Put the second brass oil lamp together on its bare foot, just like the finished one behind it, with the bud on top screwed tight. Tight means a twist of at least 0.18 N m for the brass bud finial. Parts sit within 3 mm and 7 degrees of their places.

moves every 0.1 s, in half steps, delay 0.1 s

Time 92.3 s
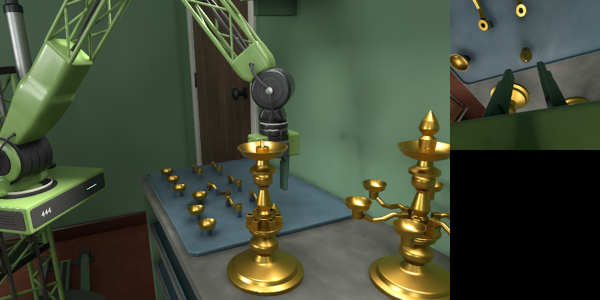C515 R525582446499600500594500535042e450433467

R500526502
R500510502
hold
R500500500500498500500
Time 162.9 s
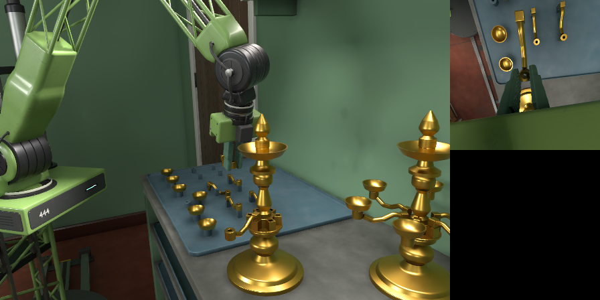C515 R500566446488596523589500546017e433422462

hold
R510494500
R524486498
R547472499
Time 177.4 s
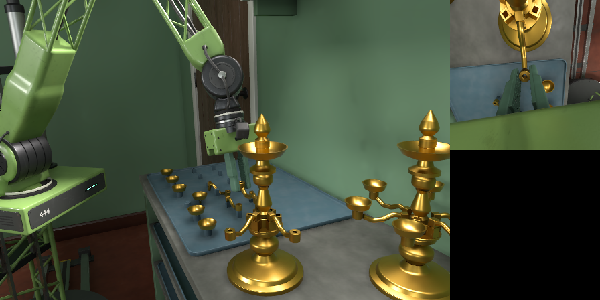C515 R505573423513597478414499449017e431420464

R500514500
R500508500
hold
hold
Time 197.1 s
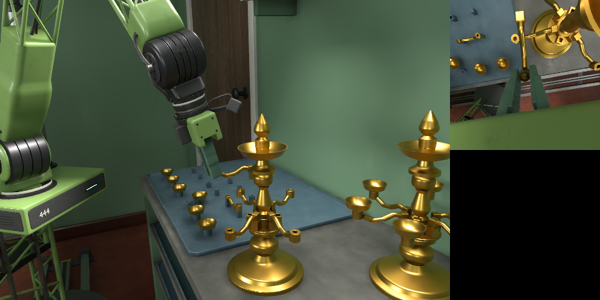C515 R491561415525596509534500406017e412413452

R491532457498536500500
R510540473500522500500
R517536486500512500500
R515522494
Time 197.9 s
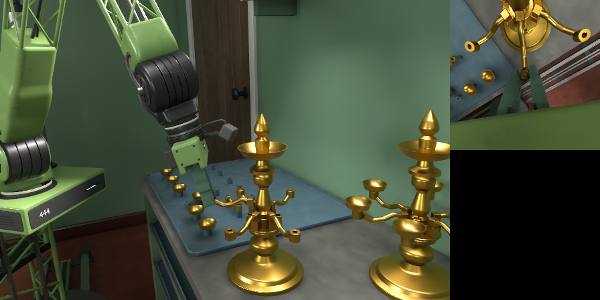C515 R490570404527596501503500400017e416417445

hold
R498504500
R496510501
R498516500
R500520500
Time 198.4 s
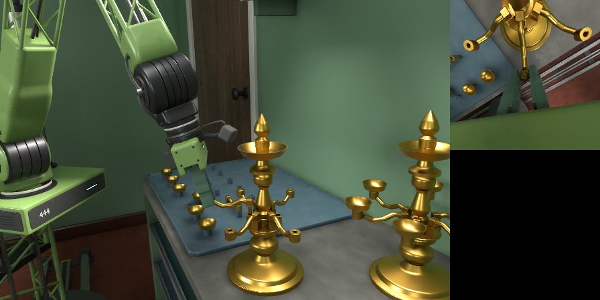C515 R490571404527596501503500400017e417418445

R500520498
R500516498
R498510500
hold
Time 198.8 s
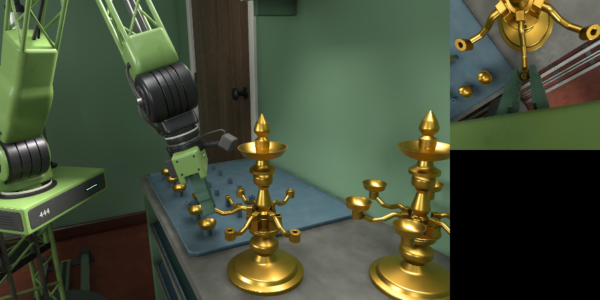C515 R490575404527596501503500400017e419420443

hold
hold
R500500500500500502515
hold
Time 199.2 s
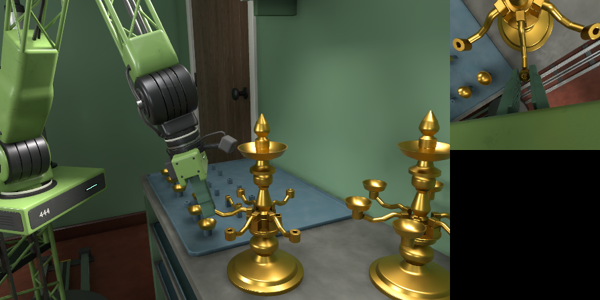C515 R490576404527596501503500400017e419420443

hold
hold
R498494500
R494482499
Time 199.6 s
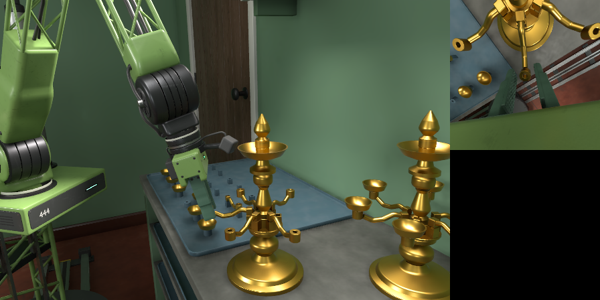C515 R490576404526597501503500400032e419420443

R492468500
R490460502500496500497
R496458516500484500497
R504464534499466502500
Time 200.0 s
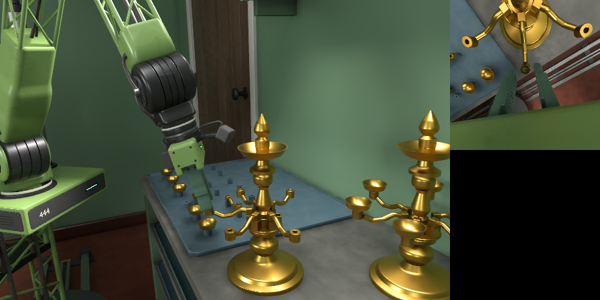C515 R488570404526597501504500400030e415417445

R513478554499448504500
R519488569499432504500
R522502579499422504500
R522514581499418504500
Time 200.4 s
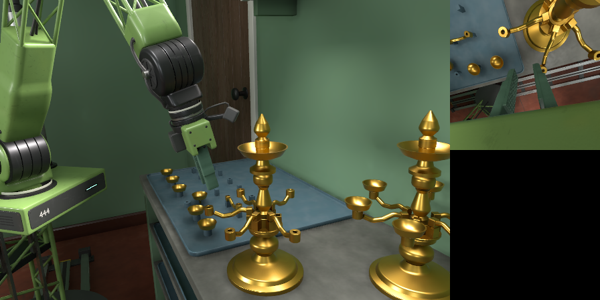C515 R490564415522597509540499409029e414414451

R522524579497418503500
R520528580497418503500
R520532580497416503500
R521536577497416503500
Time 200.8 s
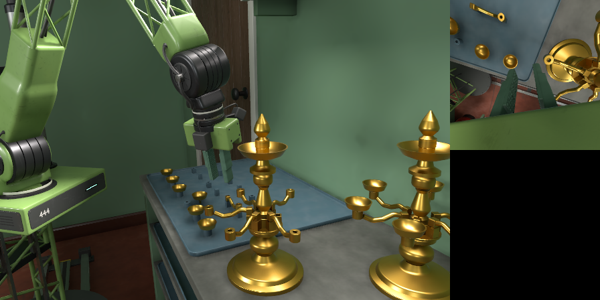C515 R495568433510598517586499450029e423417456

R519540576496418501500
R520548573496422501500
R518552566496428499500
R518556555498438499500
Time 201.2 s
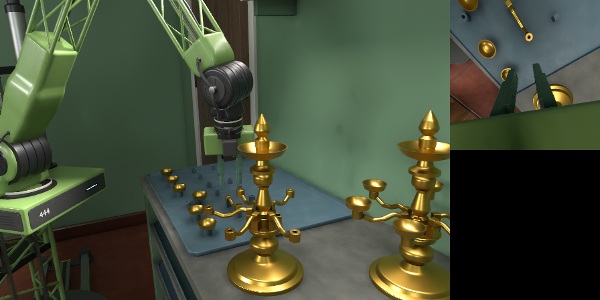C515 R499577449498599516599500510029e435423464

R512552542498452499500
R510550533498466499500
R505540521500478498500
R502530510500490500500
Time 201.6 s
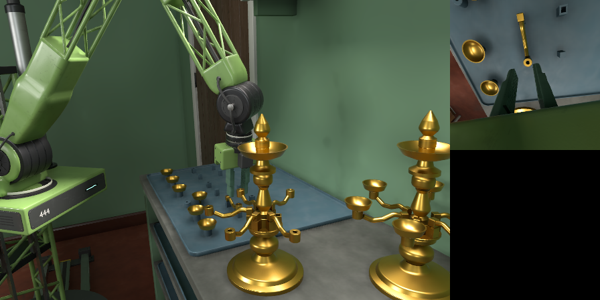C515 R503589460493599512588500547029e446429469

R500516502
hold
R500500500500500500500
hold
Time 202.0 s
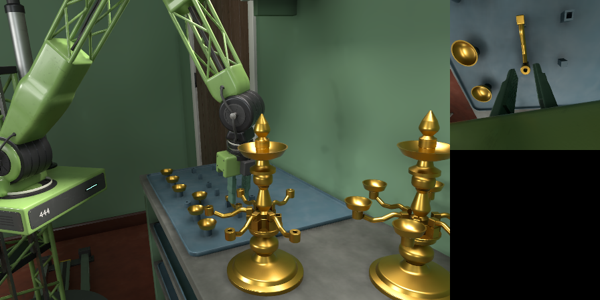C515 R503593461493599512586500551029e449432469

hold
R500512500
R500522500500498500500
R502528500
R502526500
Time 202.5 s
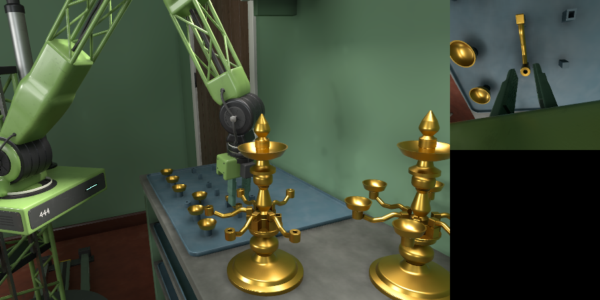C515 R503596461493599512586500552029e451433469

R500522500
R500514500
hold
hold
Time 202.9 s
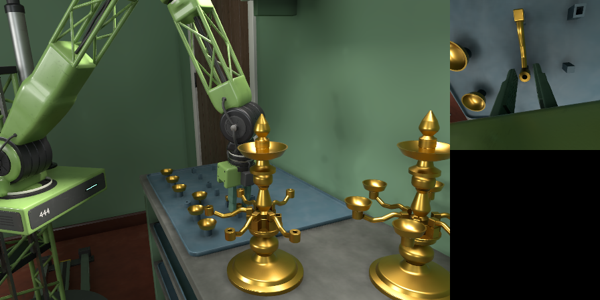C515 R503600461493599512585500552029e454436468

R500500498500500500478
hold
R500500500
hold
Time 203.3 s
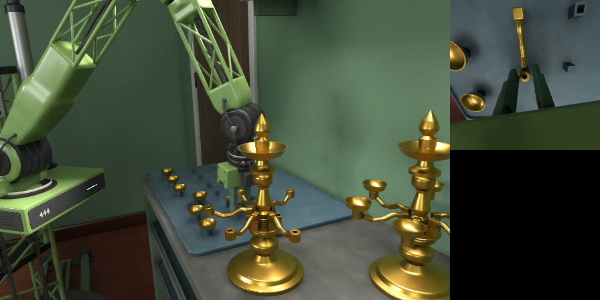C515 R503601460493599512585500552019e454436468

hold
hold
hold
hold
R500486500
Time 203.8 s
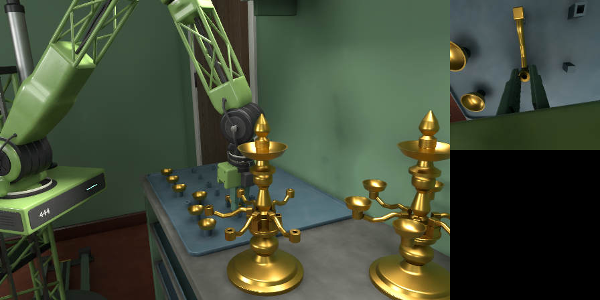C515 R503600461493599512585500552017e454436468

R500470500500502500500
R504450501500506500500
R515436501500514500500
R533440502500534500500
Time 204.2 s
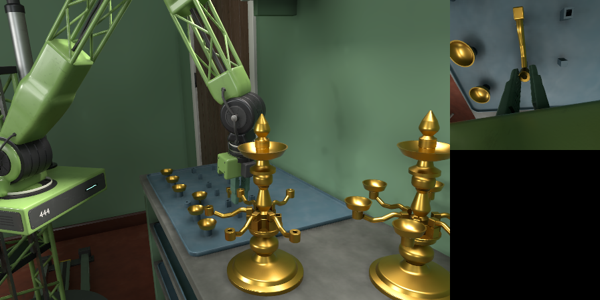C515 R504593461493599512587500549017e450433469

R554452501500556500500
R566462500500570500500
R567460496502578500500
R562466491502578500500
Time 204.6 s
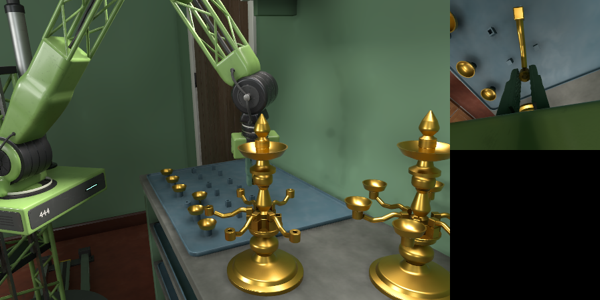C515 R516582461499599513600500507017e446429471

R554472485500578500500
R545476481500576498500
R540478478500576498500
R537478476500574500500
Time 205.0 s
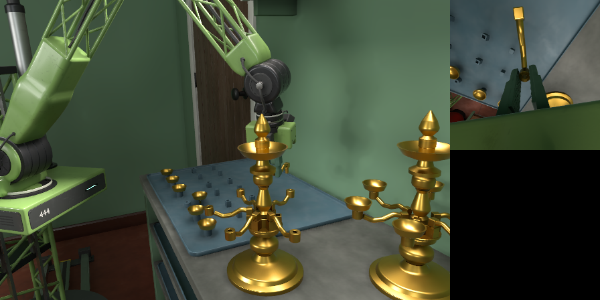C515 R527576457507599512587500450017e446429470

R535482475500572500500
R531484474500572498500
R526484473500570498500
R524486471500568500500
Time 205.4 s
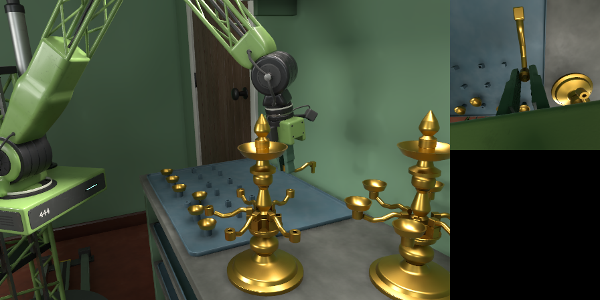C515 R534572452512599508553500415017e446429470

R523486470500568500500
R521488468500568500500
R519488467500568500500
R519488467498570500500
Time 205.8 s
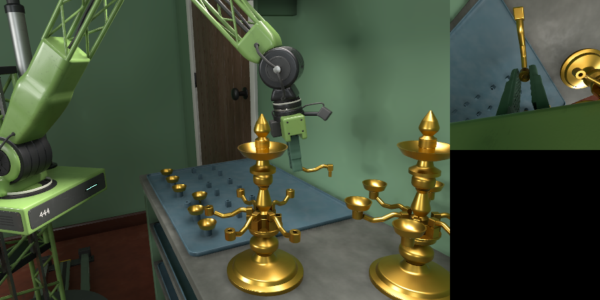C515 R539569445514599500497500400017e447430469

R517488469498570500500
R520488470500568498500
R519488469500568498500
R517488469500568500500
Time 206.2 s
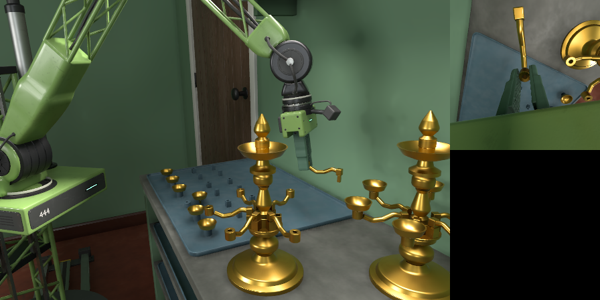C515 R543566438512599493447500415017e448431468

R517488469498570500500
R519488467498574500500
R519488467500576500500
R516488465500576498500
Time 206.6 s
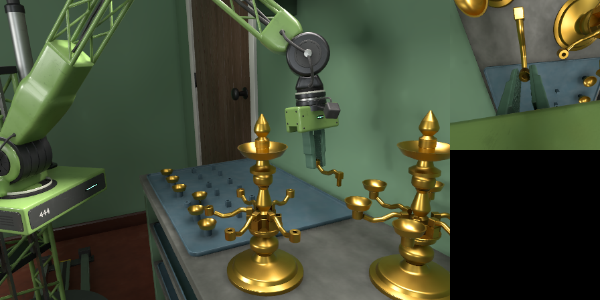C515 R547564431506599487411500455017e452435466

R514490464498580499500
R511492462498582500500
R510492458500584500500
R507492455500586500500
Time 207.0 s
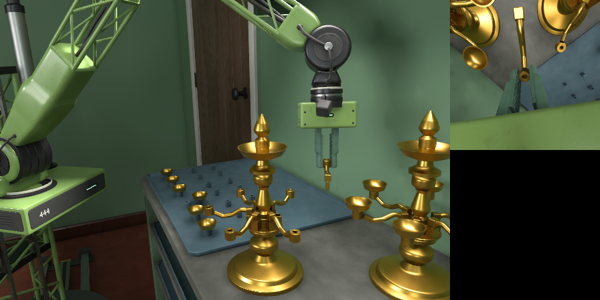C515 R550561422498599486401500515017e456439463

R503496454500586500500
R501500454498586500500
R494502450498584500500
R488508443500584500500
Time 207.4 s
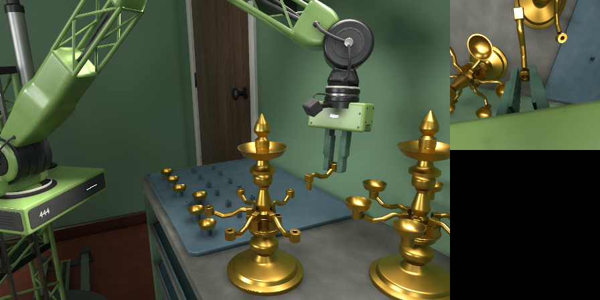C515 R550561412489599490431500572017e460445456

R479510441500582500500
R474518443500574500500
R469524456500558500500
R466530471500538500500
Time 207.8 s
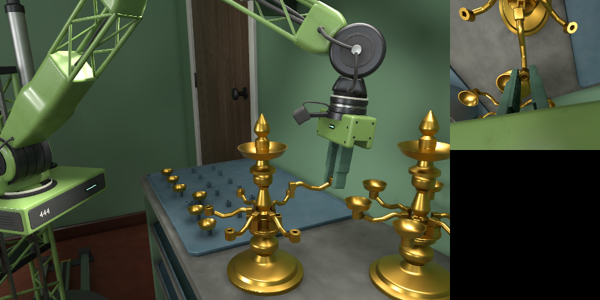C515 R545564400486599498482500598017e460450446

R469532485498522500500
R478526495498510500500
R488514501
hold
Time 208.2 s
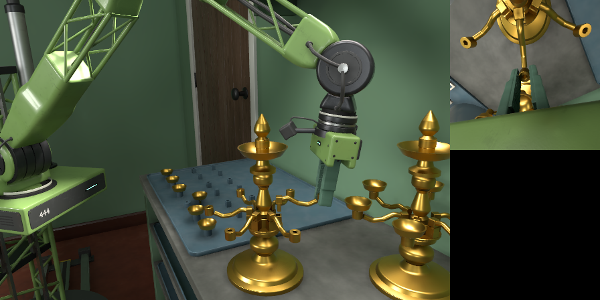C515 R540570397485599499497500600017e459450442

hold
hold
hold
R501504498
R501510498
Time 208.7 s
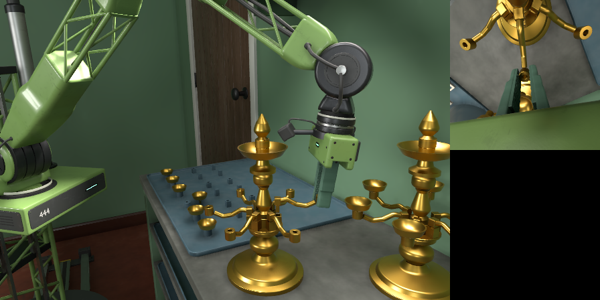C515 R539570397485599499497500600017e458450442

R501518498
R500520500
R500520500
R500516500
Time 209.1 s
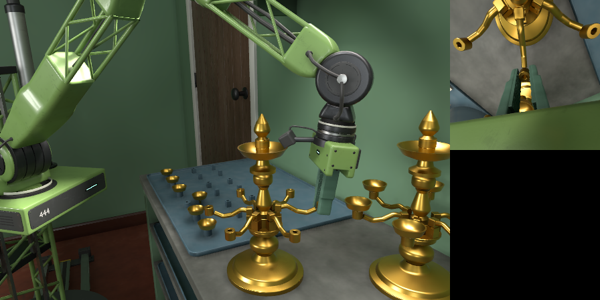C515 R539574397485599499497500600017e460452441

R500510500
hold
hold
R500500500500500500515
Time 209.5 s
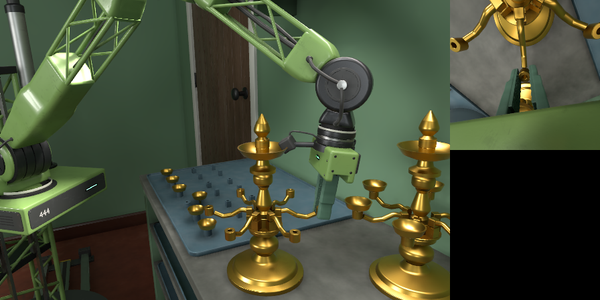C515 R539576397485599499497500600017e460453441

hold
hold
hold
R500498500
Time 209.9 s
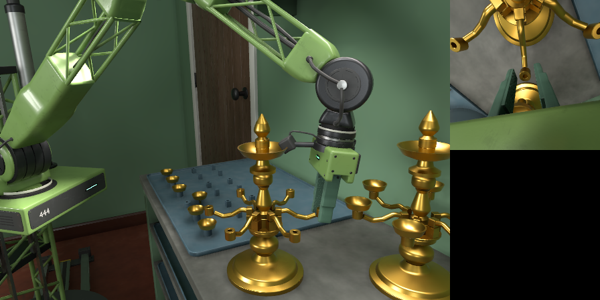C515 R539576397485599499497500600032e460453441

R502488500
R504476501
R503464503
R499458506501496498526
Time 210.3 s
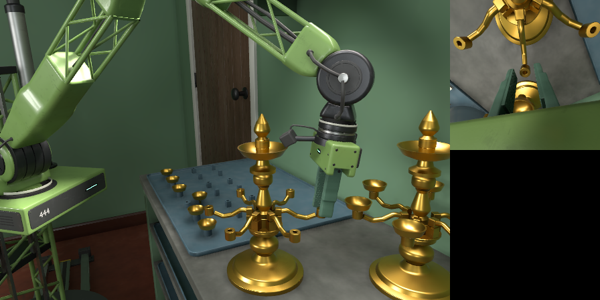C515 R540572397485599499497500600032e460452441

R488458519501484496500
R472460538501470494500
R459462558502458491500
R447462569504448491500
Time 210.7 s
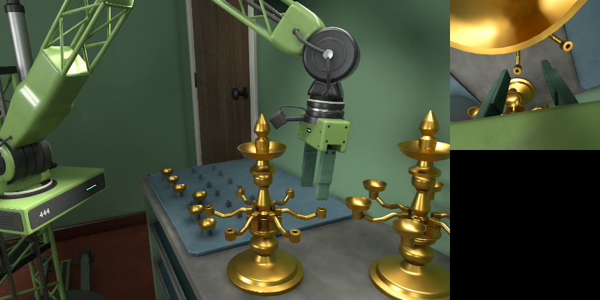C515 R536563403489599498481500598058e454444446

R441470576506442490500
R438480581508440490500
R436490584510438489500
R436496584510438489500
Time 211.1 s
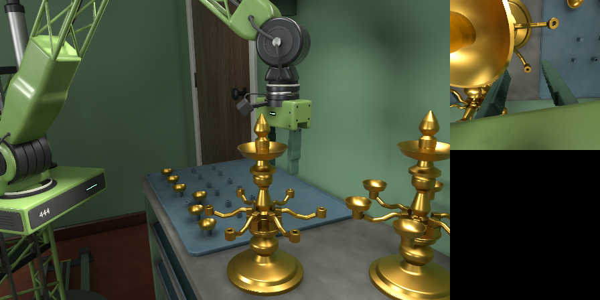C515 R523558420498600499440499580058e440428456

R434504584512438491500
R435508586513438493500
R433512587513438495500
R433516587514438497500
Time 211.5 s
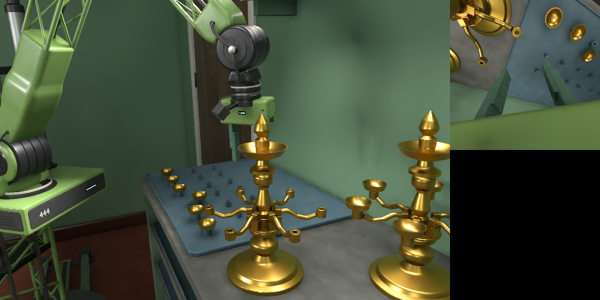C515 R510559437503600506413500549058e428418464

R433518587514438499500
R431518587515438501500
R428516586515438501500
R428516584515438502500
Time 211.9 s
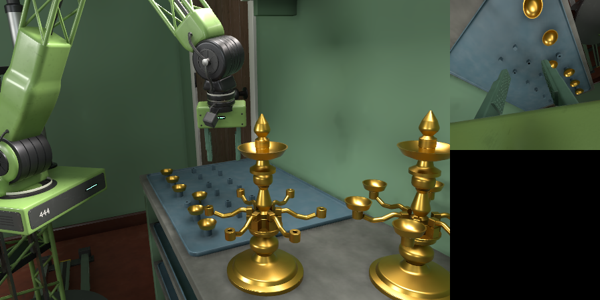C515 R493563458499598518400499497058e423414471

R428518586516438504500
R428520584514440507500
R427524582513440509500
R429528579513440509500
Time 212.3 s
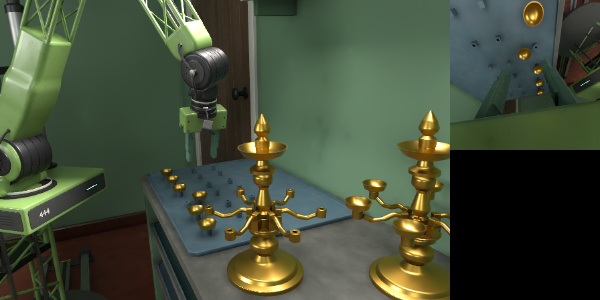C515 R477567476486596524412499453058e421412477

R430532577513440509500
R430536575511442510500
R433544572509444510500
R436550567507446513500
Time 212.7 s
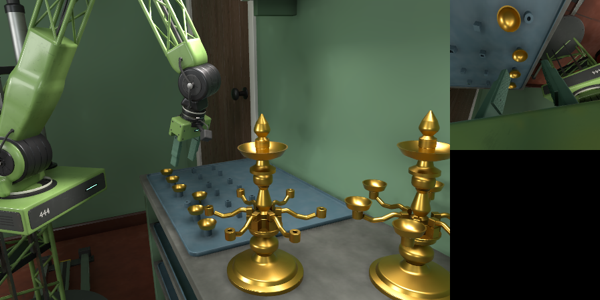C515 R462575493470593522441500419058e426413486

R443554559505450511500
R451552551504458509500
R461546541502466508500
R468538530501474506500
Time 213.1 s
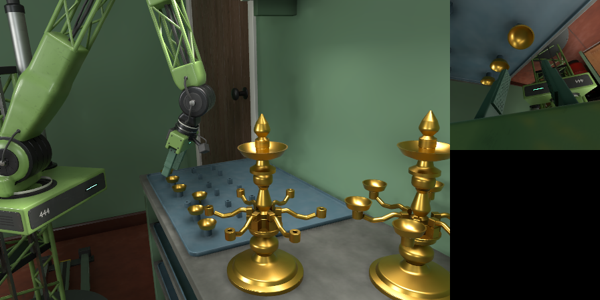C515 R450586506457589512473500404058e437420497

R480524519501484504500
R488514511500490502500
R495506505
hold
